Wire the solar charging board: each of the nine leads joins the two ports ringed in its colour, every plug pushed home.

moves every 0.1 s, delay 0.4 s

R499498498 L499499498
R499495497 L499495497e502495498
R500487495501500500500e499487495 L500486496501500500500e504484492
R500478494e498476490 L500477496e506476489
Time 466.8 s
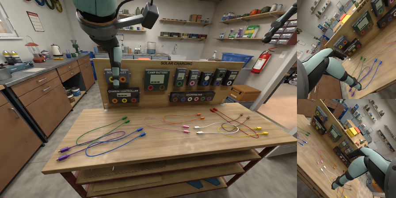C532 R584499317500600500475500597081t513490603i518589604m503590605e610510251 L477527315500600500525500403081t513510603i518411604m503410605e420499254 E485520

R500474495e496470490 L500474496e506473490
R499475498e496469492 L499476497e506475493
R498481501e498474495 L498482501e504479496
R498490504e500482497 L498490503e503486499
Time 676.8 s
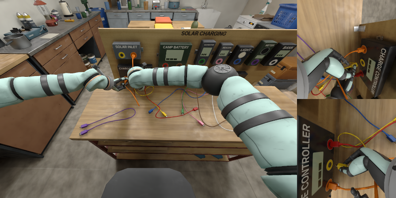C550 R478605366449538577550586491001t514529604i513547606m506538552e551550305 L467594357570512570518402500013t513479605i513443605m505464562e386549282 E500542

hold
hold
R501498503503499500500 L504501504
R501498506506498500500 L506504509
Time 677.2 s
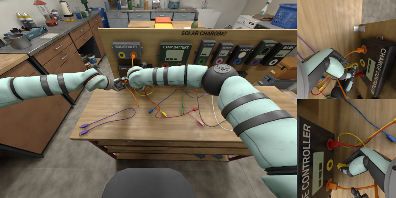C550 R478605366449538577550586491001t514529604i513547606m506538552e551550305 L467594357570512570518402500013t513479605i513443605m505464562e386549282 E500542

R501499506505498500500 L507506511
R502499505 L506507510
R502498504 L505509507
R501498504 L504510504
R500498505 L502512501
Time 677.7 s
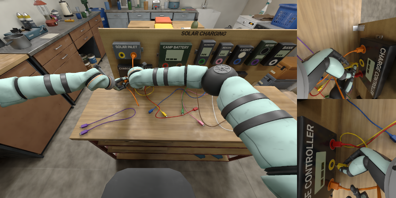C550 R478605368448535578550586495001t514529604i513547606m506538552e551550305 L468596360570512570518402500013t513479605i513443605m505464562e388550283 E500542

R500498504 L501513499
R501498503 L501507499
R502498503
hold
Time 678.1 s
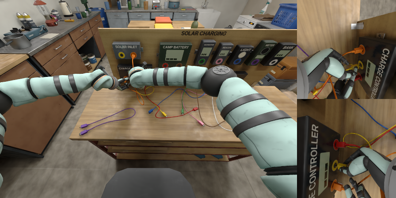C550 R478605370447534578550586497001t514529604i513547606m506538552e550551305 L470601364570512570518402500013t513479605i513443605m505464562e391554286 E500542

hold
Li500500501
hold
hold
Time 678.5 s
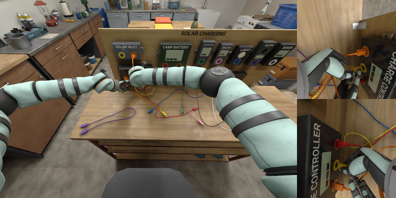C550 R477605372447534578550586497001t513530604i513548606m506538552e550552305 L470604364570512570518402500013t513479605i513443605m505464562e391556287 E500542

hold
L508500502t500498500i500505500
L514501505t500494500i501508500
R501498502 L516501506i501508499
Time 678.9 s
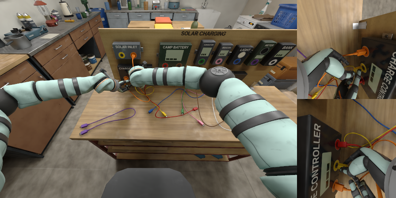C550 R478605372447534578550586497001t513530604i513548606m506538552e550552305 L470604364570512570518402500013t513479605i513443606m505464562e391556287 E500542

L515500505t500495500i501508499
L510499502t500495500i501507500
Lt500496500i500505500
Lt500496500i500501500
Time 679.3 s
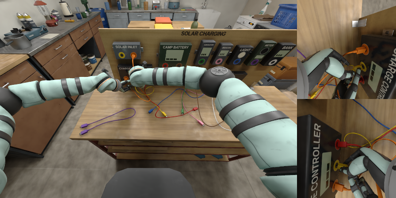C550 R478605372447534578550586497001t513530604i513548606m506538552e550552305 L473604365570512570518402500009t513477605i513446606m505464562e394557289 E500542

Lt500495500i500500499
Lt500495498i501509497
L502499500t501489496i503516495m500500498
R500497502 L502499502t502485493i504521492m500500497
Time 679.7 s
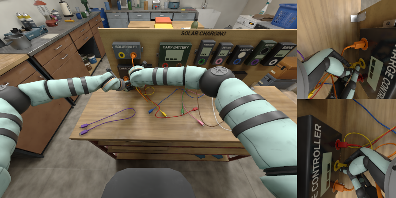C550 R478605372447534578550586497001t514530604i513548606m506538552e549552305 L476605366570513570518402500000t513470605i514454606m505464562e396558291 E500542

L501499504
R500498502 L501499506t502483493i502519491m500500497
R500498503 L501499507t502483494m500500497e505497504
R499497503 L500498508
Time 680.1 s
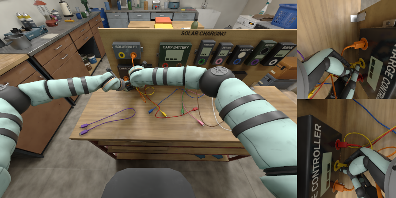C550 R478605372447534578550586497001t514530604i513548606m506538552e549552305 L476605367570513570518402500000t513469604i514454606m505464562e397558291 E500542

R499497503 L500497510m500500497
R499497502500500501500 L501497510
R500497502 L502497510
L502497509m500499498
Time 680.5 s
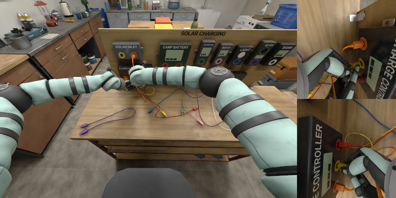C550 R478604373447534578550586497000t514530604i513548606m506538552e549552306 L476605368571513570518402500000t512469604i514456606m505464557e398557292 E500542

hold
hold
hold
Rt503524489
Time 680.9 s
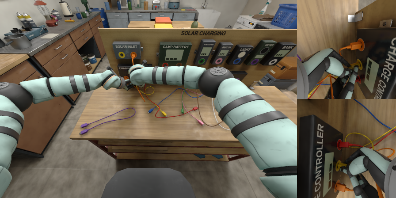C550 R478604374447534578550587496000t514531604i513549606m506538552e549552306 L476604370571513570518402500000t509469604i514455606m505464555e399557293 E500542

hold
Rt501514495i503482493 L503497506t505486495i503518493
R500498500t500501500i500498500 L503498500t505494498i502508497m500500502
R500498499t500499500i500501500 L503498497t504504500i500495499m500501506
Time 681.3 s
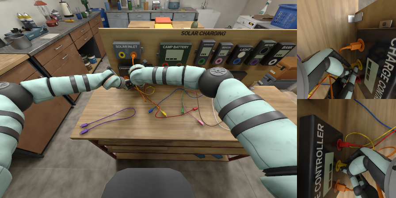C550 R478604374447534578550587496000t514531604i513549606m506538552e549552306 L476605370571513570518402500000t509468604i514455606m505463553e399557293 E500542

Rt500498500i500501500 Lt503509500i499490499m500501508
R504495496i500501499 L497496499t502509501i498489499
R511489490t500498499i500502499e512489501 L488493497i498490499m500500502
R517482482t500494500i500507499m500500502 L480487489t501506501i498493499m500500502
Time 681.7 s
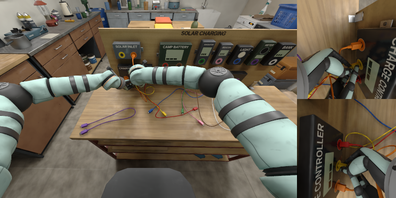C550 R477604373447534578550587496002t514530604i513551607m506538552e549552305 L476605369570513570518402500000t511469604i514454606m505463555e398557292 E500542

R520475472t499493500i500506498m500499506 L475482475
R524472467t499496500i500503499m500499504 L477481464502502501500t500500499
R528471468500500499500m500499506 L486482460505507502500t500499500
R533471473499499498500i500498500m500500505 L497484460509513504500i500502501
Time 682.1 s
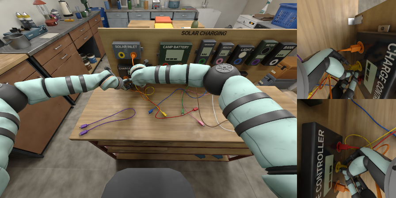C550 R481601369447533578550587497006t514527604i513554606m506538553e555547305 L472602367570512570518402500012t513478605i512443604m505464561e394555288 E500542

R539472480499499498500m500500502 L507486462514518506500t500499500i501504501
R543473485499499498500t500500501m500500502 L514488463517521507500
R545473487499498497500m499500502 L516489463518523507500e491493488
R545473487499498497500 L516488463518523507500
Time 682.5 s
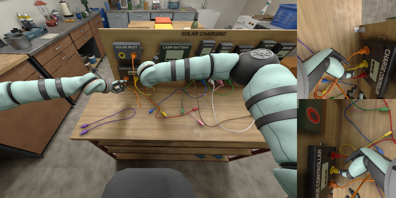C550 R491591358447534578550586497012t513523604i513557605m506537558e566539304 L465596353575510566520402493013t513478604i512440604m505464562e384550280 E500542

R545473487499499497500 L517488463517523507500
R545473487499499497500m500500501 L517488463517523507500
R544473487499499497500 L517488463518522507500
R545473487499499497500 L517488464518522507500
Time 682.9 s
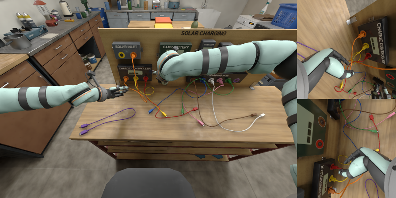C550 R510579351446536576554584498011t513523605i513556605m505536561e584529297 L470591336591506542523410462011t513477604i513444605m505464562e378547272 E500542

R545474488499498497500 L517487464517523507500
R544473488500498497500 L518489467517523507500e501495501
R545473487500499497500 L519492472518522507500e505495507
R544474487499499497500 L519497482518522507500e511489515
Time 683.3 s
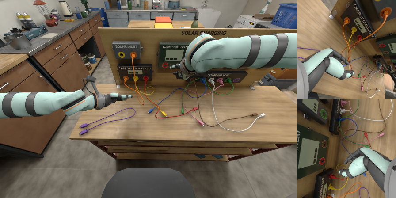C550 R531567345447540575557582498011t513523605i513556605m505536562e605522282 L479585317599511507513429430010t513477604i513444605m505464562e375544268 E500542

R544474488499498497500 L520503493517523507500
R543474488499498497500 L521509505517522507500
R541475488499499497500 L523515516518522507500
R532480491 L523518524518522508500
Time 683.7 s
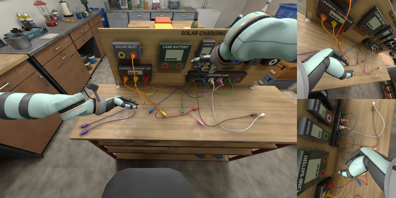C550 R548557341446542573560580499011t513523605i513556605m505536563e615521270 L486583306596522482496448414010t513477604i513444605m505464562e376541269 E500542

R516489495500500499500 L523520527518521508500
L523521528518521507500
R499499499 L523521528518521507500
L523521527518521508500
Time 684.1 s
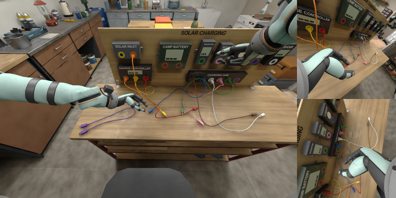C550 R566547336446545571564577499011t513523605i513556605m505536563e623521254 L495589309582539459469470410010t513477604i513444605m505464562e387534281 E500542

L523521525518521508500
L521519523517520507500
L517515518515517506500
L512509512511512504500
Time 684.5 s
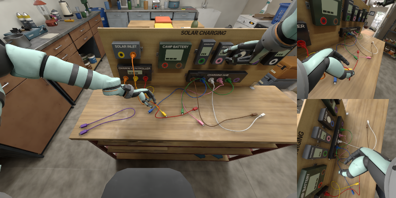C550 R569546335447545571564577499011t513523605i513556605m505536563e624521250 L504599321561560449443489419010t513477604i513444605m505464562e410527295 E500542

L506505507
L502502503
hold
L499499499500500500500
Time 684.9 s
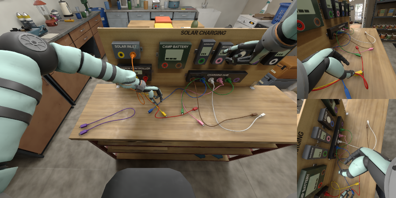C550 R569546335447545571564577499011t513523605i513556605m505536563e624521250 L512608331538578451421499439010t513477604i513444605m505464562e433530302 E500542

hold
hold
hold
hold
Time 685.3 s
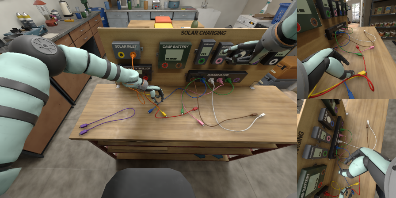C550 R569546335447545571564577499011t513523605i513556605m505536563e624521250 L513609333537579451421500439010t513477604i513444605m505464562e435531302 E500542

R497498499 L497498498
hold
hold
hold
L507513489500501500500
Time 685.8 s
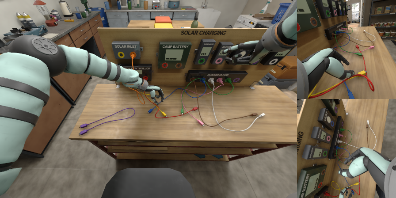C550 R569546335447545571564577499011t513523605i513556605m505536563e624521250 L513609333537579451421500439010t513477604i513444605m505464562e435531302 E500542

L513527480
L513528480500501500500e510520504
L510523484e512516503
L506519489e509515502
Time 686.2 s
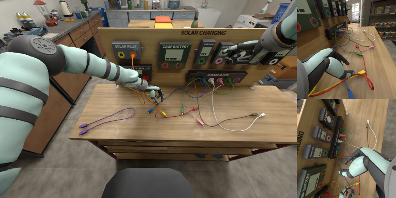C550 R568546335447545571564577499011t513523605i513556605m505536563e624521250 L513610332537579451420500439010t513477604i513444605m505464562e435533303 E500542

L503515493
L500508496
hold
hold
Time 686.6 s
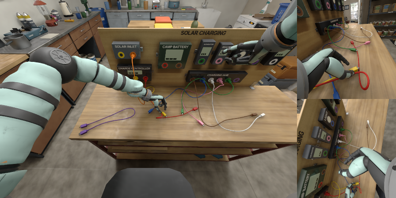C550 R568546335447545571564577499011t513523605i513556605m505536563e624521250 L519622325536579450420499441010t513477604i513444605m505464562e439540304 E500542

hold
Lt499502501
hold
Lt499498500i500504500
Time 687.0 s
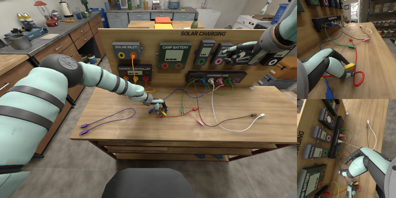C550 R568546336447545571564577499011t513523605i513556605m505536563e624521251 L519626324536579450420499441009t514476604i513444605m505464562e439542304 E500542

Lt499497500
Lt499496500i500505500
Li500505500
Lt499496500i500505500
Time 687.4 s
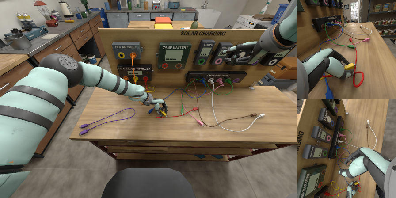C550 R568546336447545571564577499011t513523605i513556605m505536563e624521251 L519625324536579450420499441009t514476604i513444605m505464562e439542304 E500542

Lt499496500i500502500
Lt499495500i500499500
Lt499495498i501507498
Lt500485495i503517494m500500498
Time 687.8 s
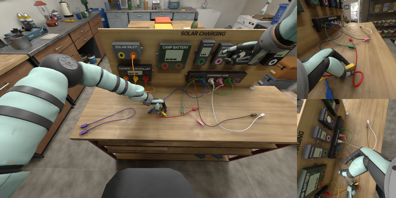C550 R568546336447545571564577499011t513523605i513556605m505536563e624521251 L519626324536579450420499441005t514474604i513449605m505464562e439542304 E500542

Lt502476489i505526488m500500497
L499496501t502473488i505526487
L495489505m500500497
L491481511504500502500t502474488m500500497
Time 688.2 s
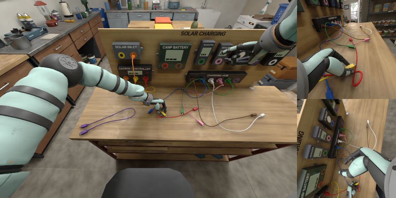C550 R568546336447545571564577499011t513523605i513556605m505536563e624521251 L519625324536579450420499441003t514472605i513450606m505464563e439542304 E500542

R498498498 L487475515511500507500
L487469515516501511500i505526486m500500497
L490462511518500513500
L493457507519500514500
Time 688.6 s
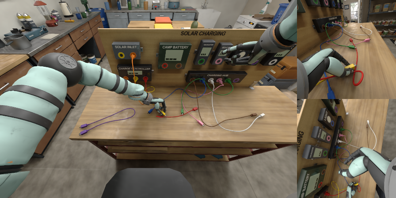C550 R568546335447545571564577499011t513523605i513556605m505536563e624521250 L518623326536579451420499441000t514471604i514453605m505464559e438538304 E500542

L496455504520500515500m500500498
L497464502516500512500
L498482500
Lm500499498
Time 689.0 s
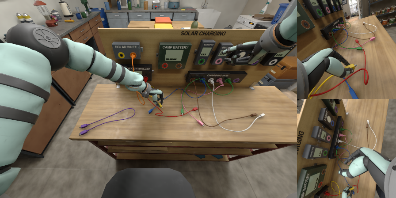C550 R568546335447545571564577499011t513523605i513556605m505536563e624521250 L514612332524592468419500441000t514471604i514453605m505464556e441523300 E500542

L498499500500500501500
hold
hold
Rt500499500i500501501 L493490501493491495500
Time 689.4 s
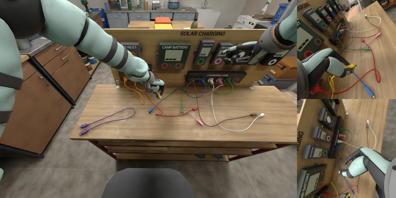C550 R568546336447545571564577499011t513523605i513556605m505536563e623521251 L512598335508599489419500441000t514471604i514453605m505464554e449505291 E500542

L485481504485482490500e486495498
Ri500501500 L482478505482479488500e484493496
L481478505482479488500e484493496
L482478505482479488500
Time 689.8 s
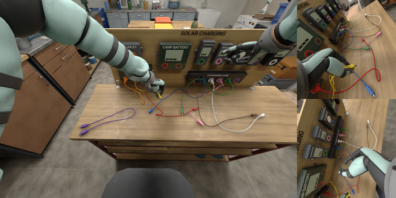C550 R568546335447545571564577499011t513523605i513556605m505536563e624521250 L512598334508599489420499441001t514471604i514453605m505463553e450504290 E500542

L483478505482478488500
L482479504482478488500
L482479504482479489500e479497496
L482479504482479489500e475499496
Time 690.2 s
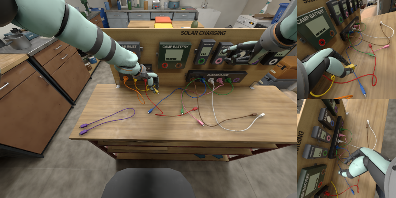C550 R568546335447545571564577499012t513522605i513557605m505536563e624521250 L505588336533589468443492418001t513471604i514453605m505463553e441500287 E500542

L482479504482479488500e475499495
L482479503482479488500e479497493
R495498500 L483479502482479488500e481497492
R478501504500500503500e493495516 L483480502482479489500e480498492
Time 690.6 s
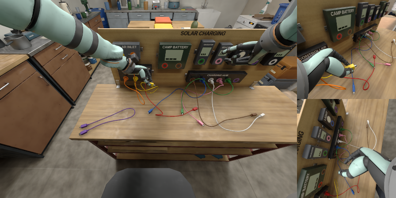C550 R568546335447545571564577499012t513522605i513557605m505536563e623521251 L498579339559571461469475408001t513471604i514453605m505463553e431498285 E500542

R458503508500500507500e486492528 L482482504482479489500e480499492
R448503511501500508500e481492535 L480483505482478488500e483498491
R446504512501500508500 L479485505482478488500e484498491
R447504511500499508500 L479486505482479488500e483499491
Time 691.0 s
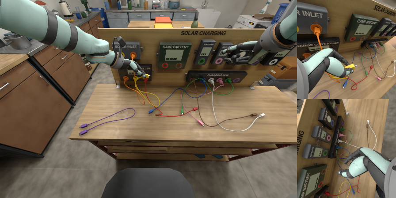C550 R566546336446545571563577499012t513522605i513557605m505536563e622520253 L492569341582548468493454412001t513471604i514453605m505463553e421496281 E500542

R448504510500499508500 L480488505482479489500e482502492
R449504510501500508500 L480489505482479489500e483503492
R449504510501500508500 L479490506482479488500e484503493
R449504510501500509500 L478492507482479488500e485504493
